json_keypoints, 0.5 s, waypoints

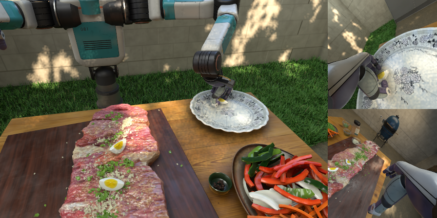R 587 -146 1111, 0 0 -100, 100 0 0, 93, tips 15 -10 122, 21 103 119, 4 105 123, -13 105 119, -28 101 98. L 403 446 805, 0 0 -100, 56 -83 0, 16, tips 17 -24 104, 17 -73 105, 6 -36 86, -9 -31 79, -18 -32 70. Camera 1031 99 1250, -81 16 -57, 20 98 0
{"right": {"points": [587.6, -146.2, 1231.5, 530.9, -146.2, 1111.6, 644.0, -146.2, 1111.4], "thumb": [14.8, -9.7, 122.0], "index": [21.3, 103.4, 119.1], "middle": [3.9, 105.1, 122.9], "ring": [-12.5, 105.4, 119.5], "little": [-28.4, 101.5, 98.4]}, "left": {"points": [403.6, 446.1, 924.5, 413.3, 431.5, 804.5, 393.1, 461.1, 804.6], "thumb": [16.9, -23.7, 104.4], "index": [17.1, -73.2, 105.1], "middle": [6.2, -36.0, 86.4], "ring": [-8.7, -31.3, 78.7], "little": [-18.1, -32.3, 70.2]}}

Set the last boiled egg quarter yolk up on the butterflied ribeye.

{"right": {"points": [587.1, -146.1, 1231.6, 530.4, -146.2, 1111.7, 643.5, -146.2, 1111.6]}, "left": {"points": [403.2, 445.9, 923.0, 411.2, 433.6, 803.0, 394.7, 457.8, 803.0], "thumb": [17.3, -25.9, 103.2], "index": [18.2, -64.2, 103.5], "middle": [6.2, -35.5, 85.0], "ring": [-8.7, -30.8, 76.2], "little": [-17.5, -32.3, 69.4]}}
